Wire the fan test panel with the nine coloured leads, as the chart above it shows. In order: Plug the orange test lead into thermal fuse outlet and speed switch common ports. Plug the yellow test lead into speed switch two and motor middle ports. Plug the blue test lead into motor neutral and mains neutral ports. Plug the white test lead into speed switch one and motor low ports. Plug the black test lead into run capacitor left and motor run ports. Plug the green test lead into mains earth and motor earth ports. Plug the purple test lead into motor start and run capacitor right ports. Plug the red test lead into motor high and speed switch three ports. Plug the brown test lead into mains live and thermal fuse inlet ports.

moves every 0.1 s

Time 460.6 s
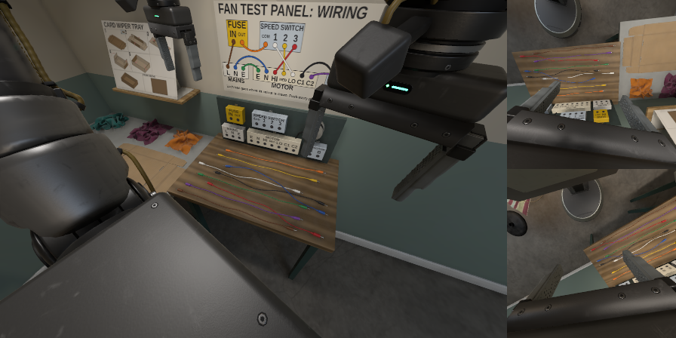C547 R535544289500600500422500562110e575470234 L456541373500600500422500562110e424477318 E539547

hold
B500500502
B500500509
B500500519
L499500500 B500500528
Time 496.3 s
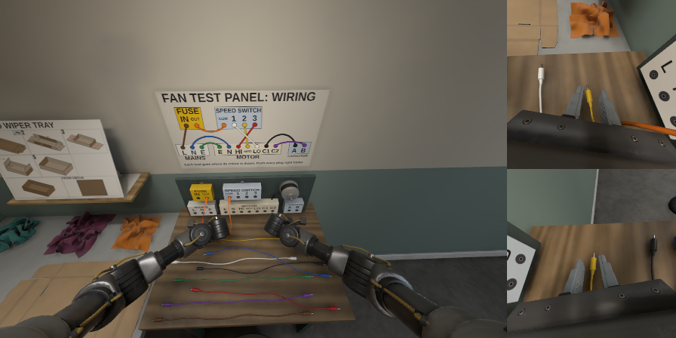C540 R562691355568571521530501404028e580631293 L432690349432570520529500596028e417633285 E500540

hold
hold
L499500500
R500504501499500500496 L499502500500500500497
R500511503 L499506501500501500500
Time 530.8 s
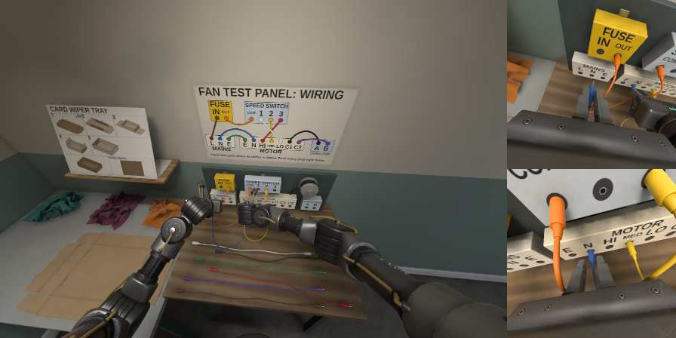C540 R500677385506571571600500492021e561616308 L460657374505570571600500493010e419641271 E500540

R498459469 L504549525e500494512
R500456469 L504547523e505495513
R509458468500502500500 L503543520e508496512
R520463470500503500500 L502535516e510497510
R535473474500505500500 L501521510
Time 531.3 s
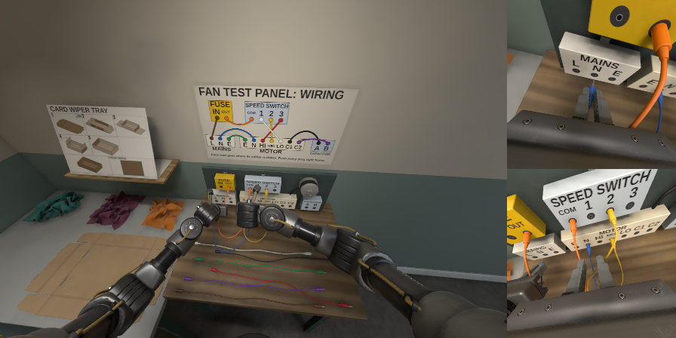C540 R504655368507571570600500490021e572623303 L461681386506570571600499493010e422639278 E500540

R546485480500507500500 L501506505
R553493484500507499500
R556498487500507499500 L501500500
R557501489500508500500
R556501489500508500500
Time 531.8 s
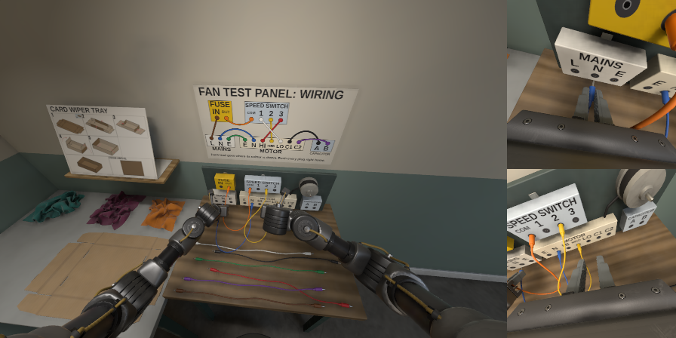C540 R528651361514571569598500480021e591629292 L461682387506570571600499493010e422638279 E500540

R556500489500507499500
R554500489500507499500
R544500491500506500500
R531500494500504500500 L500500500
R516500497
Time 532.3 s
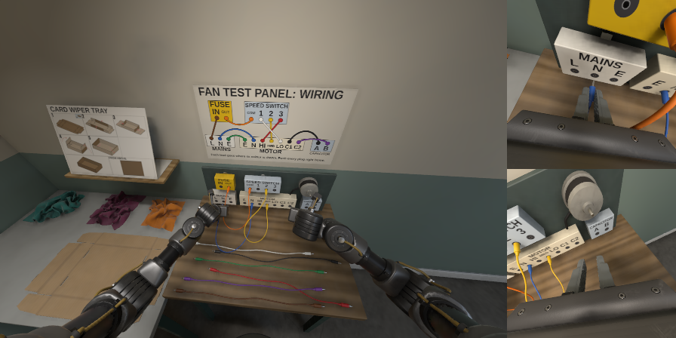C540 R556651356522571567595501468021e607631280 L461682387506570571600499493010e422638279 E500540

R505500499500501499500
hold
hold
hold
L501500503
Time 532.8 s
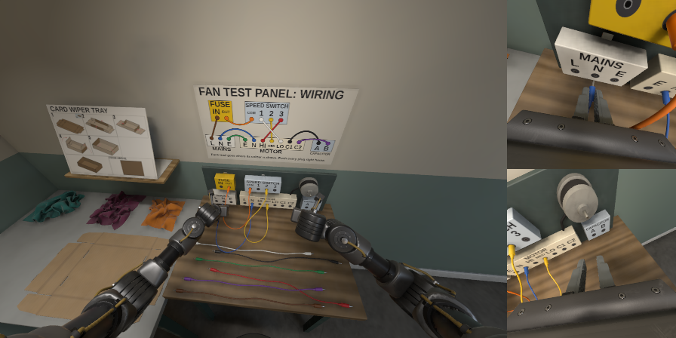C540 R557651355524571567594500467021e608631280 L461682387506570571600499493010e422638279 E500540

L501500507
L501500508
L500500507
L500499506
L500499506
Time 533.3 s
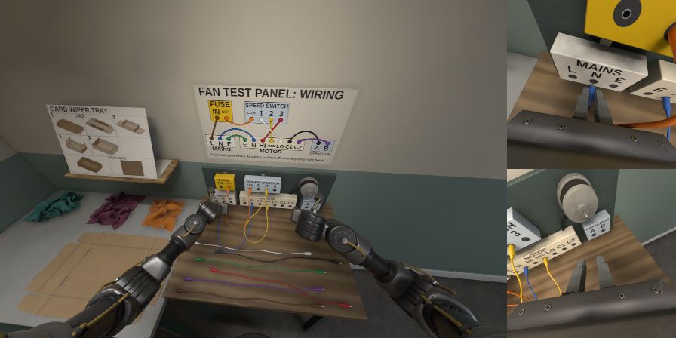C540 R557651355524571567594500467021e608631280 L462682391506570571600499492010e424637282 E500540

L500500505
hold
L500500503
hold
L500500503
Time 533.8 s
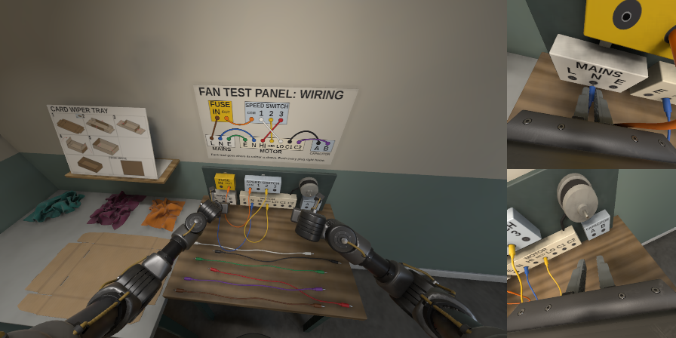C540 R557651356524571567594500467021e608631280 L462682392506571571600499492010e424636283 E500540

L500500507
L501500511
L501500513
L501500514
L501500513
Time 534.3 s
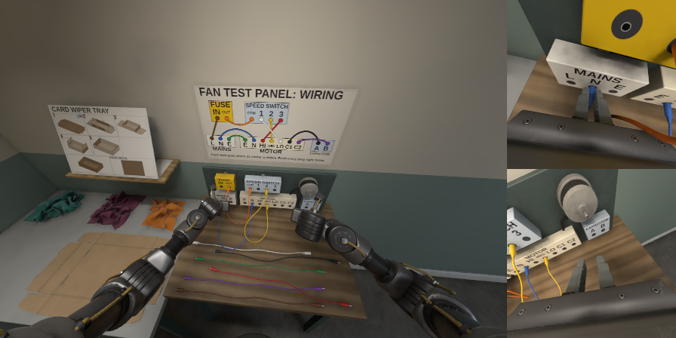C540 R557650356524570567594500467021e608631281 L462683395506571570600500492011e426635287 E500540

L500500510
L500500507
L500500503
L500500500
L500500498
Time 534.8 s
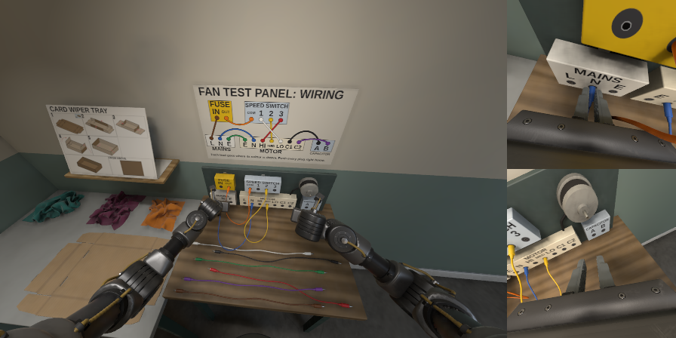C540 R557651355524571567594500467021e608631279 L462682393505571571600499493010e425635285 E500540

hold
hold
L500499498500500500510
hold
hold
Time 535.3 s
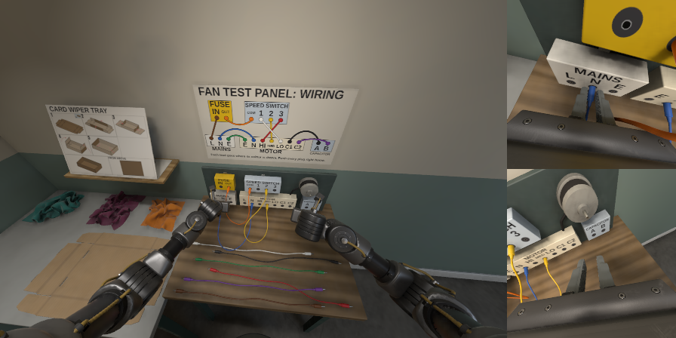C540 R557651355524571567594500467021e608631279 L462682393506570571600499493021e425635284 E500540

hold
L500499499
L500496496
L499490491e496505491
L498479483e491507485
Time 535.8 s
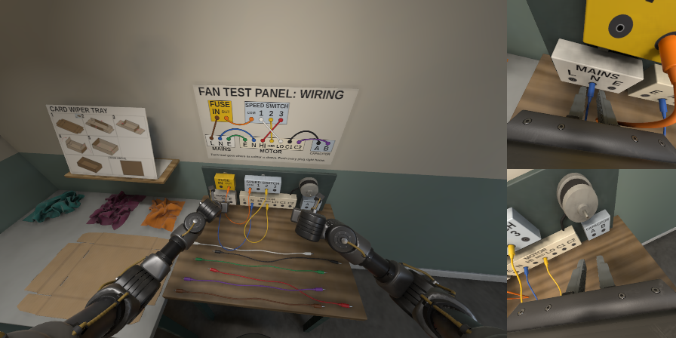C540 R557651355523571567594500467021e608631279 L462679390506570571600499493020e424637282 E500540

L497469476e487507483
L497464471e487507482
L497461471e491507482
L498460471
L498462473
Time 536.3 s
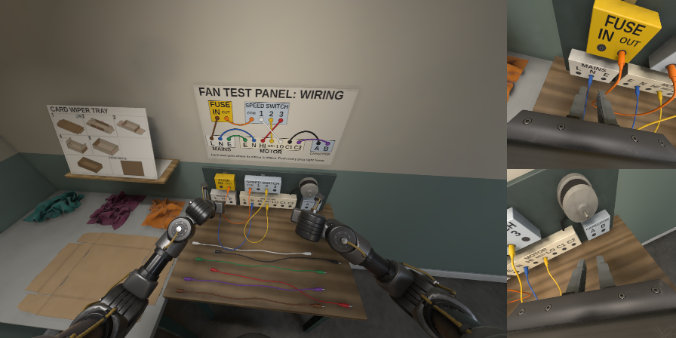C540 R557651355524571567594500467021e608631280 L460659375506570571600499493020e418641273 E500540

L498469478
L499477483
L500488491
hold
hold
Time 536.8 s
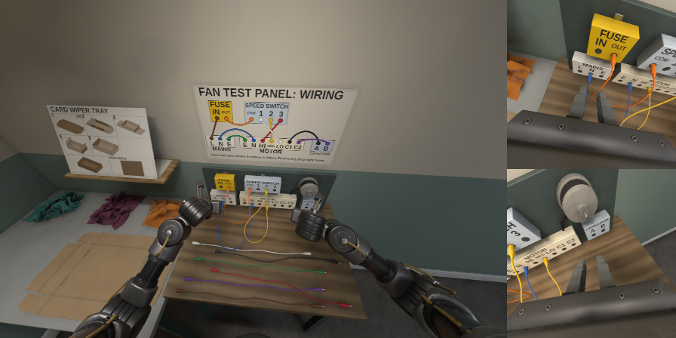C540 R557651356524571567594500467021e608631280 L460651369506570571600499493020e421643269 E500540

hold
B499500500
B490500500
L500499499 B476500500
B464500501
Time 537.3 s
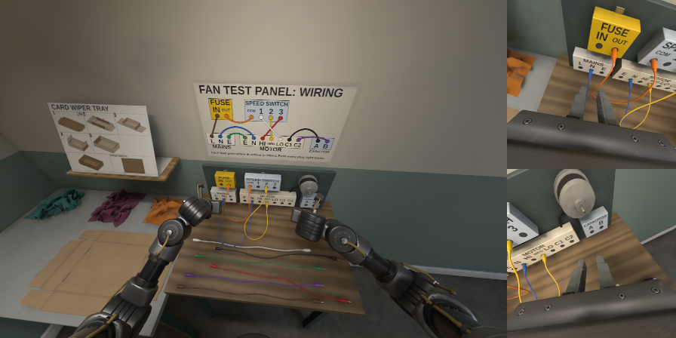C540 R557652355524571566594500467021e608631279 L460652368506571570600499493020e421643268 E500540

B459500501
B465500501
B481500500
hold
hold
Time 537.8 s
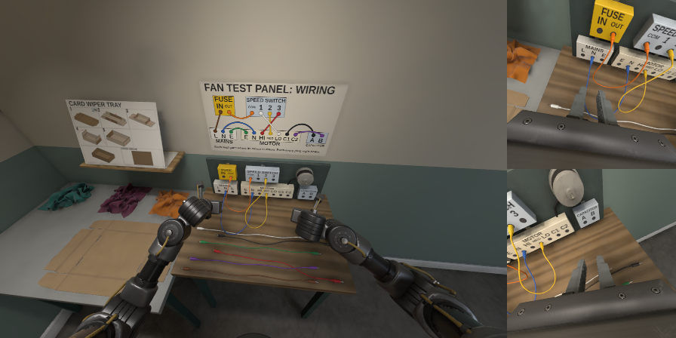C540 R557651356523570567594500467021e608631280 L460651369506570571600499493020e421643270 E500540

hold
hold
hold
hold
hold
